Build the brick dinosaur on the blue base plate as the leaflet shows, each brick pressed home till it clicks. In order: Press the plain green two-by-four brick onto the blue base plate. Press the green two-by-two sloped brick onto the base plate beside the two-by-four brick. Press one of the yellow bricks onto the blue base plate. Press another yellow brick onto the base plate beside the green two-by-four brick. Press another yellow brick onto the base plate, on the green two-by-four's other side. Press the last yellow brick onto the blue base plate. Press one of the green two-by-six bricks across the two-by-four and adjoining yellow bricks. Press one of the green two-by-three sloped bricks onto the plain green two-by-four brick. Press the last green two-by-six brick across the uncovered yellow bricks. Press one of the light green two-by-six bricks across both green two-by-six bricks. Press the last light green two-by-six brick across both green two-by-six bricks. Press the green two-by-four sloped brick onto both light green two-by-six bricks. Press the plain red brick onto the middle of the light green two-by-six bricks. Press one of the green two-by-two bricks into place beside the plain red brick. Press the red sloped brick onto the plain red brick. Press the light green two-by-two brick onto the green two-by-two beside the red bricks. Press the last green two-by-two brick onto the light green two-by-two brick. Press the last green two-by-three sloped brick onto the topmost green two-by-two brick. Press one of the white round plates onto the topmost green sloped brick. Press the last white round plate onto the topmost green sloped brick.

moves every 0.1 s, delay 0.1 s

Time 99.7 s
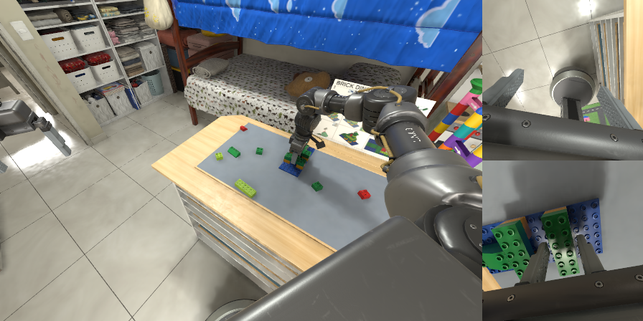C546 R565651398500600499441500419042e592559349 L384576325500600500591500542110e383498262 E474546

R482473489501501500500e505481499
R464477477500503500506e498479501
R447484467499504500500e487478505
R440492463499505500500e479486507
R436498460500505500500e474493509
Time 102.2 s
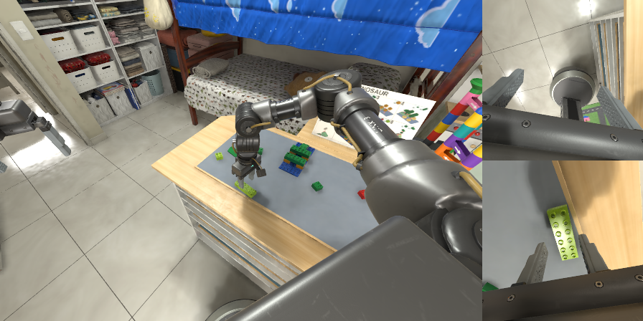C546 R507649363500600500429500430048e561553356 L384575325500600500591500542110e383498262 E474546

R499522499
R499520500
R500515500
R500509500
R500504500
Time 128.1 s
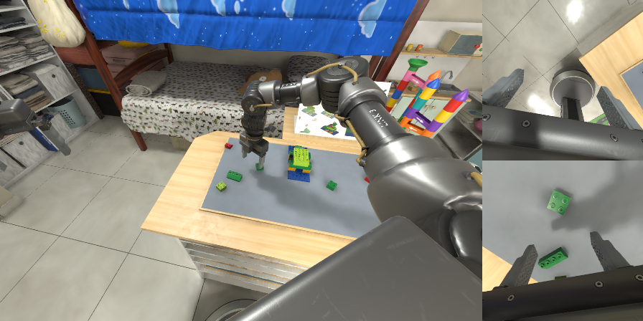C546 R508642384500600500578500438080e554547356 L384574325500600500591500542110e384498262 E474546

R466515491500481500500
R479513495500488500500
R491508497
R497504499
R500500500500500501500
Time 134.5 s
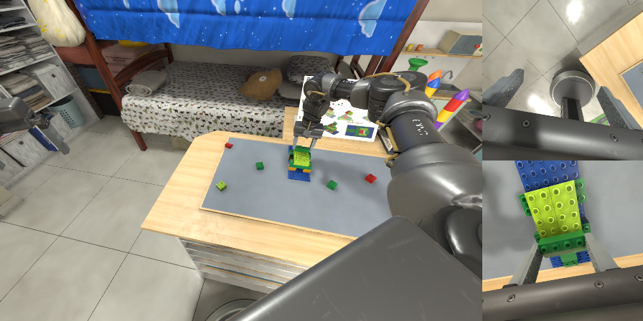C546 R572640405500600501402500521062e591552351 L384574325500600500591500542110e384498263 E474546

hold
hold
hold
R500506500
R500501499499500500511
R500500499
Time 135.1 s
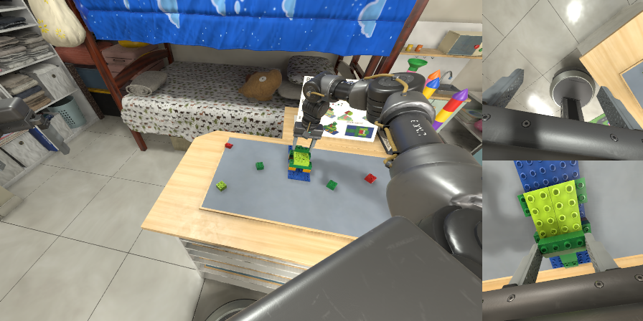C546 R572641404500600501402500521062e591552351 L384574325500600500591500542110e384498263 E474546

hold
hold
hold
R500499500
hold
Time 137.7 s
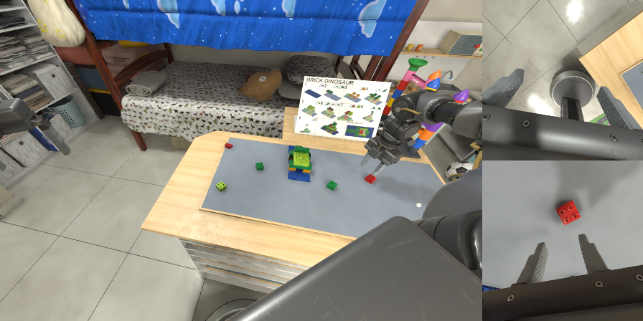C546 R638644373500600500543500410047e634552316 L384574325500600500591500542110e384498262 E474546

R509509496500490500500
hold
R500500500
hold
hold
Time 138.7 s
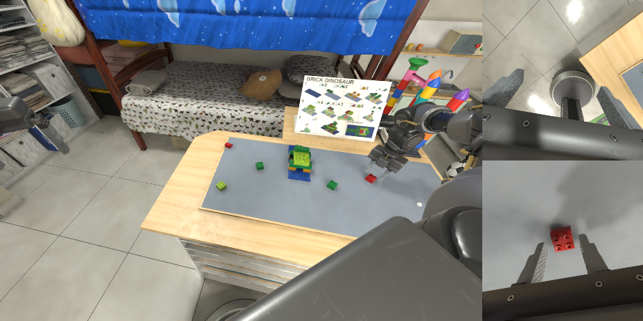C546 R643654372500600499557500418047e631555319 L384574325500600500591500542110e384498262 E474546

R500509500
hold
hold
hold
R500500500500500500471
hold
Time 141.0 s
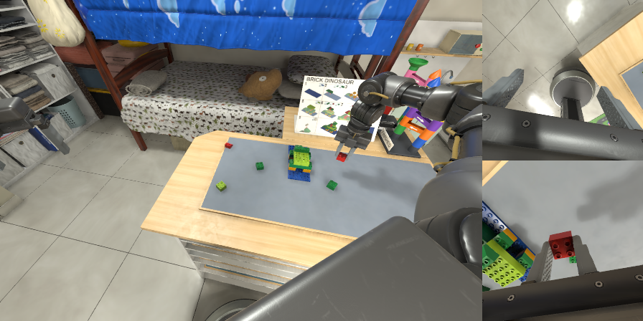C546 R600633387501600500587499450030e619547332 L384574325500600500591500542110e384498262 E474546

R431490521500480501500e456481531
R437495519500481501500
R446499517500484501500
R461506511500488500500
R477510507500493500500
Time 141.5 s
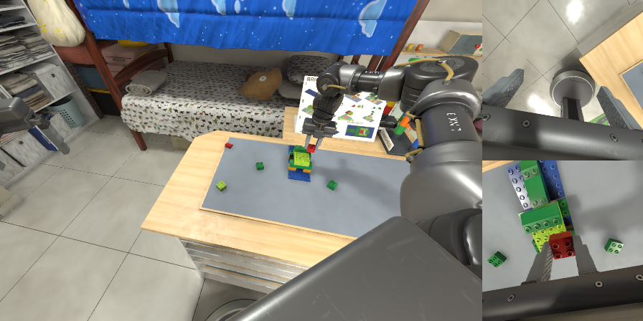C546 R573631396500600500597500477030e600542345 L384574325500600500591500542110e384498262 E474546

R491509503
hold
hold
hold
hold
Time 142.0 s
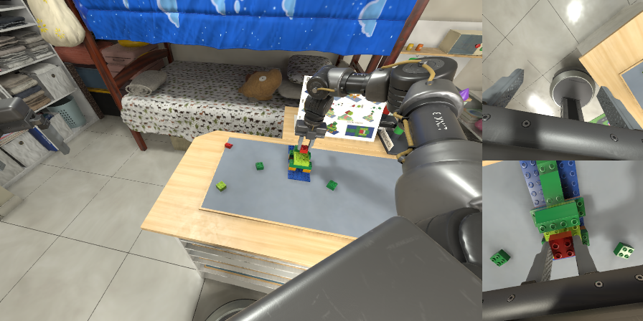C546 R570634397500600500598500479030e598543347 L384574325500600500591500542110e384498262 E474546

R500507500
R500515500
R501518501
R501515502
R500508502
R499503500
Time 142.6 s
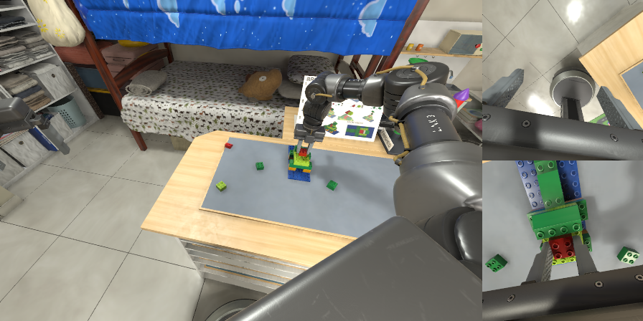C546 R570640397500600500598500479031e596547347 L384574325500600500591500542110e384498262 E474546

R499502500
R501502500
R500501500
R500502501
R500506500
R500510500
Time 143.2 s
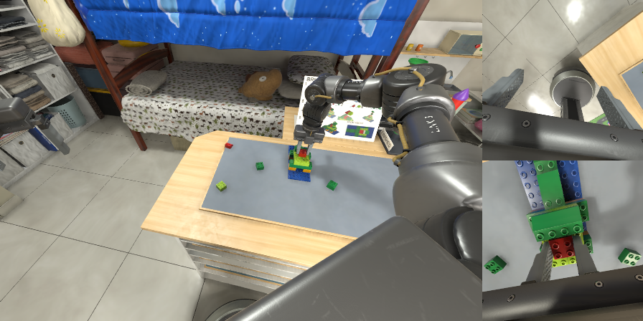C546 R570640397500600500598500479030e596547348 L384574325500600500591500542110e384498263 E474546

R500511499
hold
hold
R500504500
R500500500500500500511
hold
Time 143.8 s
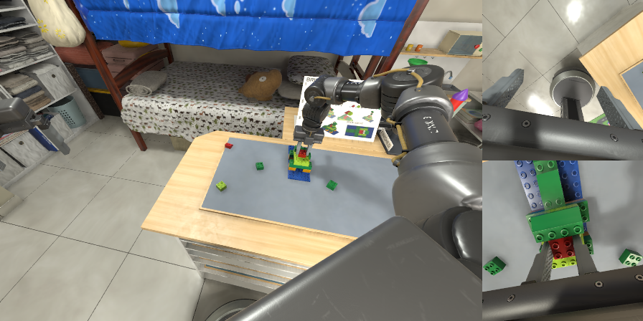C546 R570641397500600500598500479031e596547348 L384574325500600500591500542110e384498263 E474546

hold
hold
R500499499
hold
R500499500
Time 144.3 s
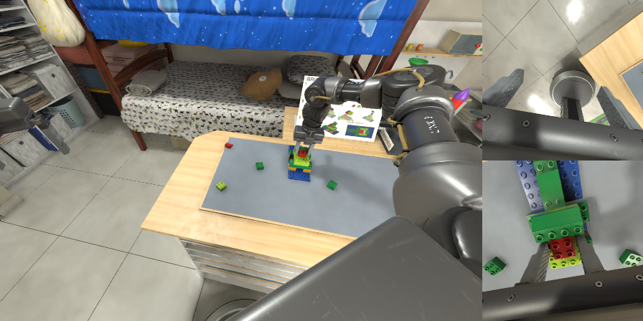C546 R570641397500600500598500479042e597547347 L384574325500600500591500542110e384498262 E474546

hold
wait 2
R500490500
R497480499500499500500
R481476498500496500500
R463480496500492500506
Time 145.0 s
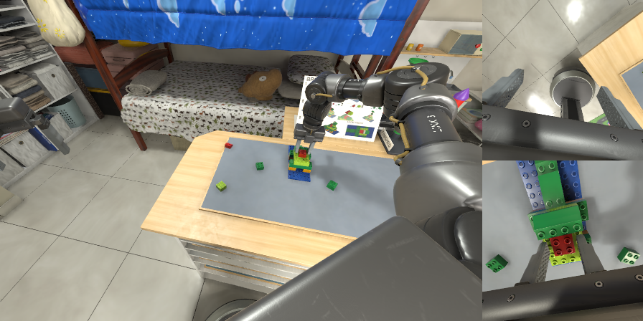C546 R569636397500600500598500480042e597544347 L384574325500600500591500542110e384498262 E474546

R445492495500488500500
R436505494499486500500e461498514
R432516493499485500500
R434520493500485500500
R441524494500487500500
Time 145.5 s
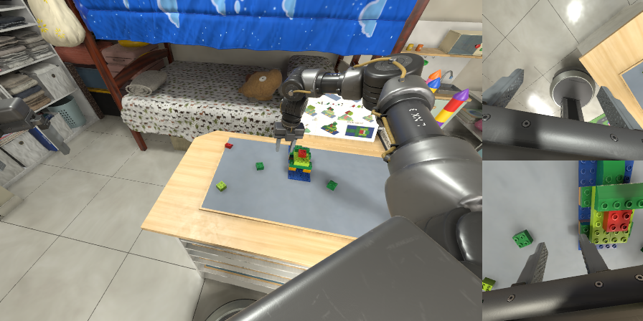C546 R542636395500600500600500501048e578545354 L384574325500600500591500542110e384498262 E474546

R451525495500489500500
R466523496500492501500
R481519497
R493511499
hold
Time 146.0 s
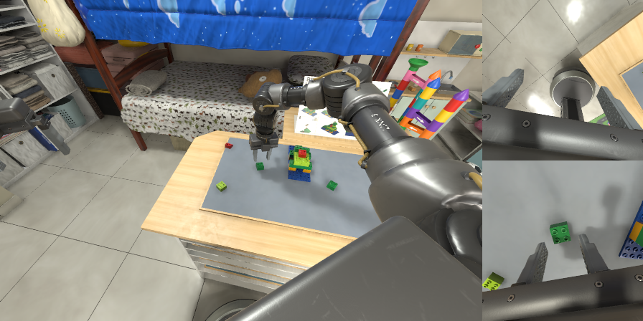C546 R524647393500600500599500514048e565551356 L384575325500600500591500542110e384498262 E474546

hold
R500499500500499500500
hold
hold
hold
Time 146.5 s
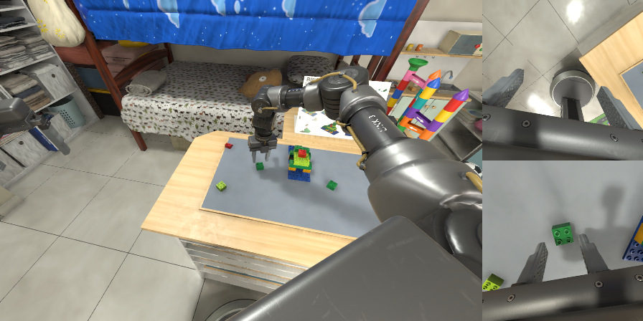C546 R524648393500600500599500515048e565551356 L384574325500600500591500542110e384498262 E474546

R501508500
R501517500
R501523500
R500521500
R500515500
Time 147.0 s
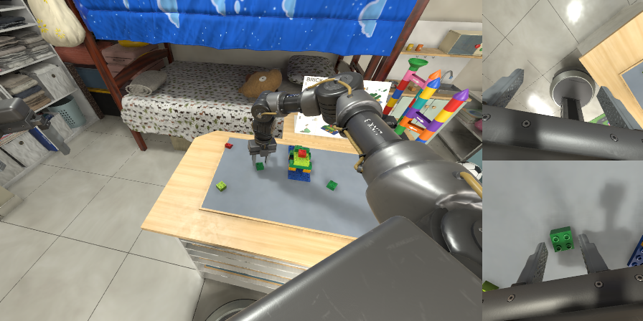C546 R524655393500600500599500515048e563556356 L384574325500600500591500542110e384498262 E474546

R500509500
hold
R500501500
hold
R500500499500500500471
hold
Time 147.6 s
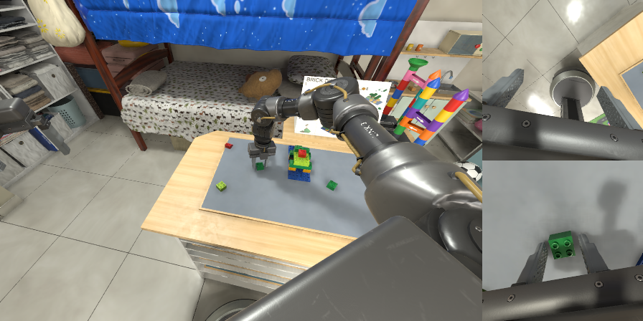C546 R524657393500600500599500515048e563558356 L384574325500600500591500542110e384498262 E474546

hold
hold
hold
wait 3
R500490500
R503479500500501500500
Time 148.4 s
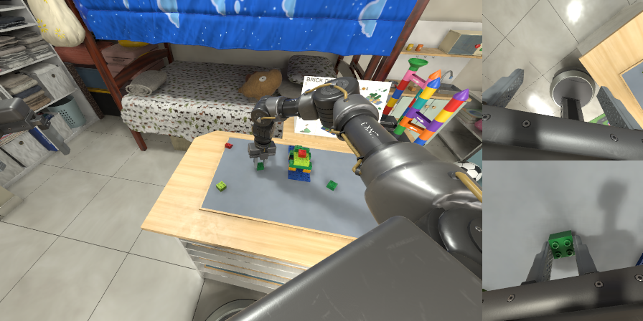C546 R524656393500600500599500515030e563557356 L384574325500600500591500542110e384498262 E474546

R515467499500504500500
R532462497500508500500e536472496
R548461496500511500500
R558464495500513500500
R563468494499514500500
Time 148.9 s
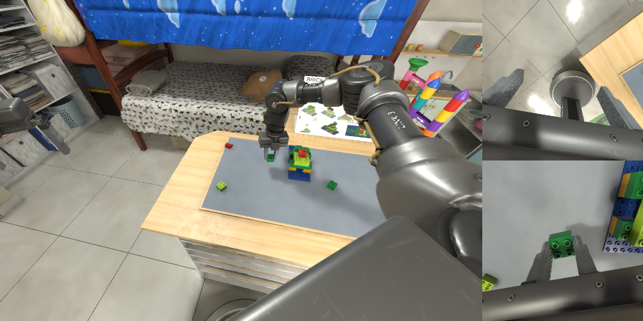C546 R537641392500600501600500504030e575547354 L384574325500600500591500542110e384498262 E474546

R563472494499514500500
R559481494499514499500
R553490495500512499500
R537502496500509499500
R522509498500505500500
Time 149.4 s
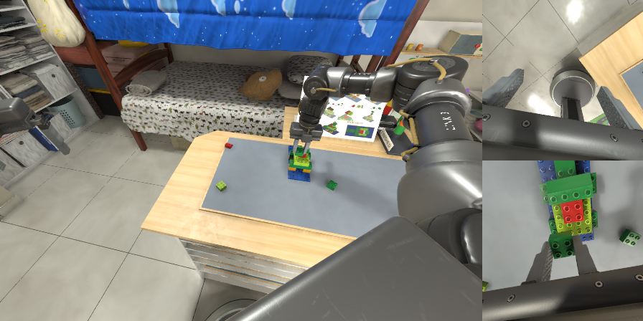C546 R566631389500600500598500481030e602543344 L384574325500600500591500542110e384498262 E474546

R508509500
hold
hold
hold
hold
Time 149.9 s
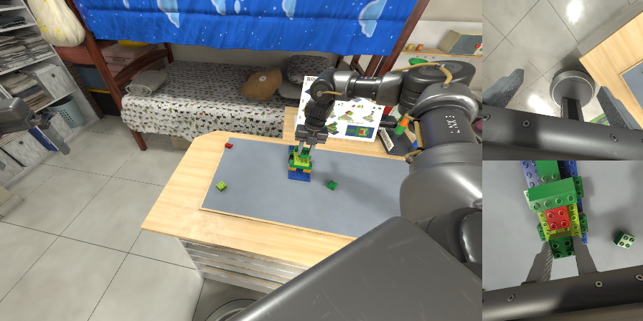C546 R568634389500600500598500479030e603544344 L384574325500600500591500542110e384498262 E474546

R501508500
R501515500
R501518501
R500514502
R499508502
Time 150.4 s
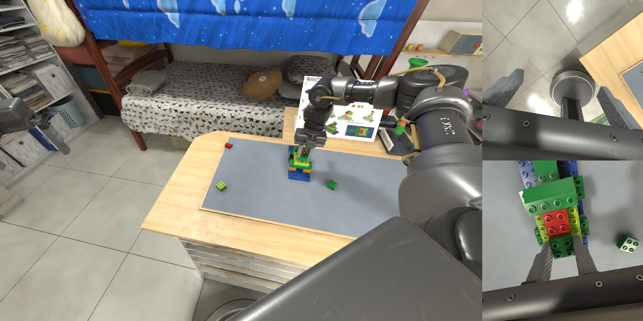C546 R569639389500600500598500479030e603547344 L384574325500600500591500542110e384498262 E474546

R499504500
hold
R501502500
R501501500
R500502500
R500506500
R500510499
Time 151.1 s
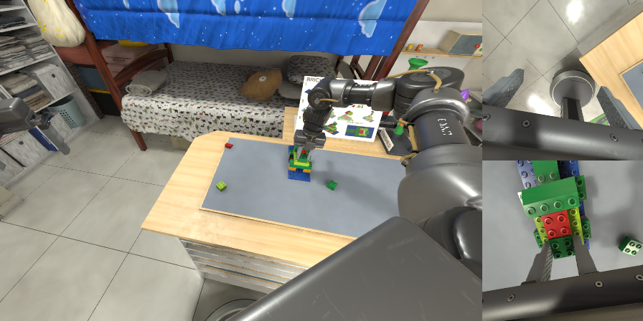C546 R569640389500600500598500479030e602547345 L384574325500600500591500542110e384498263 E474546

R500511499
hold
hold
R500504499
R501501500499500500511e500496500
R501500500
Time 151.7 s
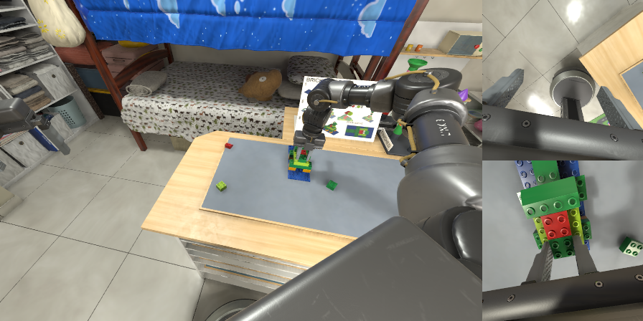C546 R568641390500600501598500479030e602547345 L384574325500600500591500542110e384498263 E474546

hold
hold
hold
hold
hold
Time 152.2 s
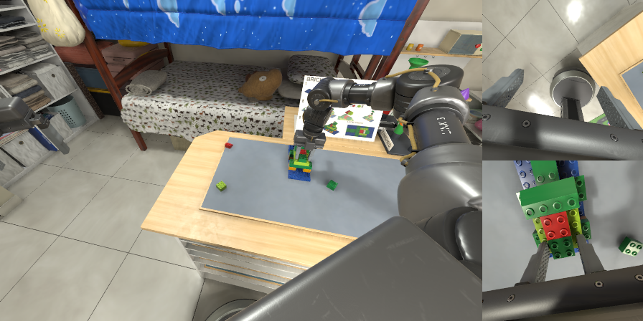C546 R569641389500600500598500479041e602546345 L384574325500600500591500542110e384497262 E474546

R499491500
R500483497500501500500
R501477484500504500500
R503479468500507500506
R504486453500510500500
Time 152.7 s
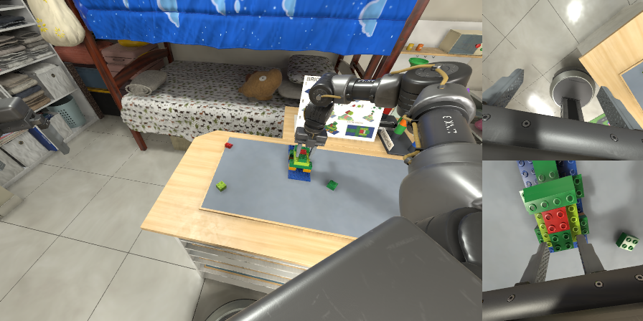C546 R569635386500600500597500476041e607544341 L384574325500600500591500542110e384498262 E474546

R505493445500512500500
R504499446500513500500
R503502453499511500500
R502505464499508500500e515502488
R502507476499505500500
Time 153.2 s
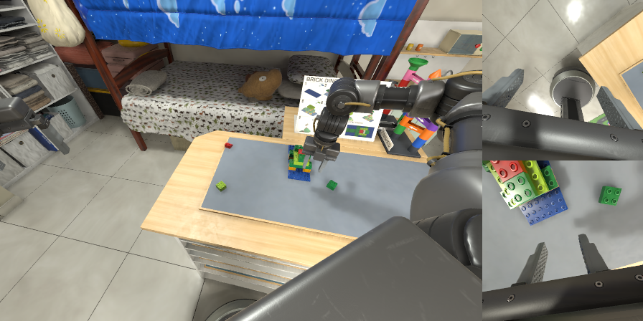C546 R570632362500600501591500459047e619545332 L384574325500600500591500542110e384498262 E474546

R501505488499503500500
hold
hold
hold
B500500503
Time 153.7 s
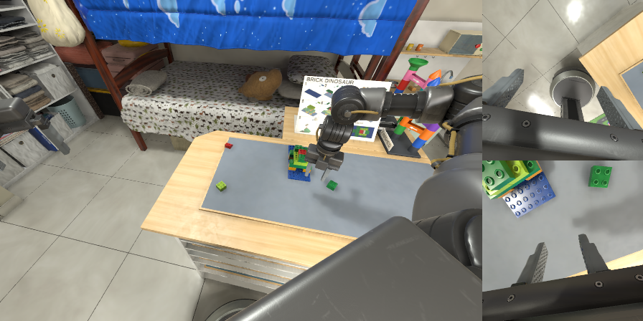C546 R570634358500600500590500456047e620546331 L384574325500600500591500542110e384498262 E474546

B500500511
B500500523
R498500500 L498500499 B500500536
R497499500 B500500548
B500500558
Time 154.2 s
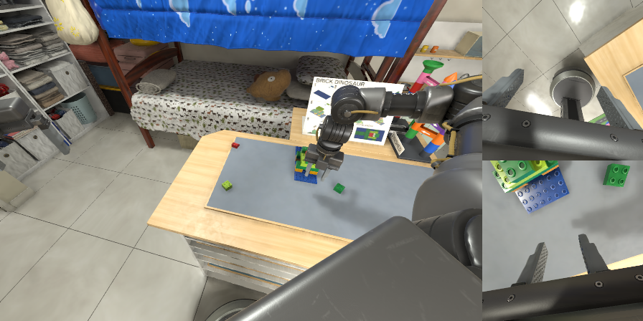C546 R570634358500600500590500456047e617546334 L383574325499600500591501542110e382498260 E474546

R498499500 L498500498 B500500566
B500500572
B500500577
B500500580
B500500580
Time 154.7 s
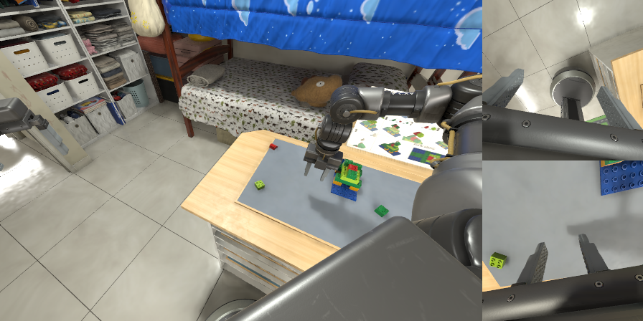C546 R570634358500600500590500456047e620546332 L383574325500600500591500542110e383498262 E474546

B500500579
B500500576
B500500569
B500500562
B500500554
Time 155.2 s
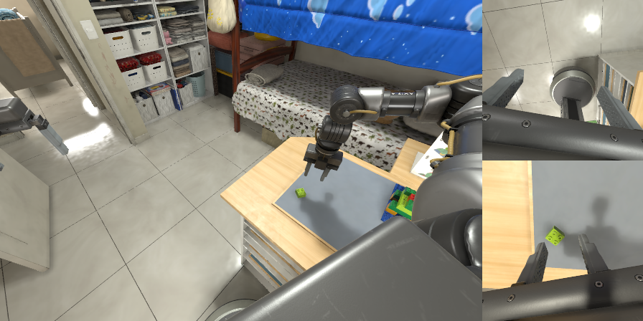C546 R570634358500600500590500456047e618546334 L383574325500600500591500542110e383498259 E474546

L501500500 B500500543
R501500500 B500500531
R502500500 L502500501 B500500519
hold
R502500499
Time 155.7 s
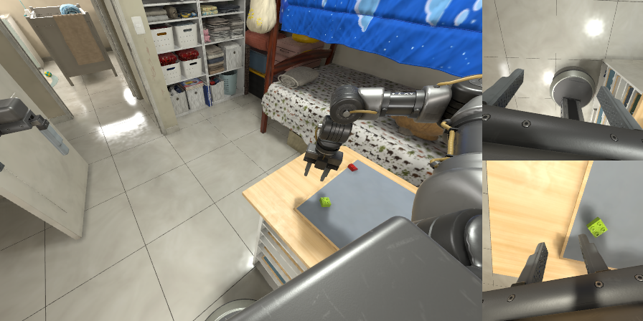C546 R570634358500600500590500456047e620546332 L383574325500600500591500542110e384498262 E474546

L501499501
hold
hold
R500500500
hold
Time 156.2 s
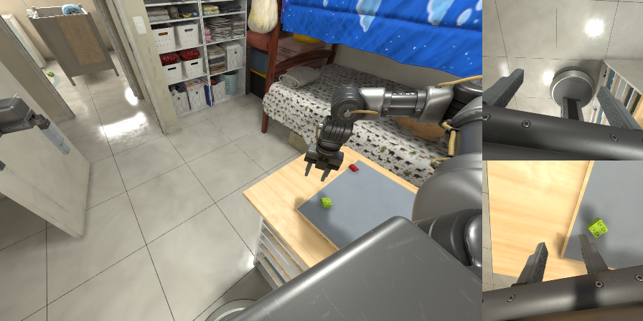C546 R570634358500600500590500456047e620546331 L384574325500600500591500542110e384498262 E474546

hold
hold
hold
R509501505500503500500
R520502511500507500500
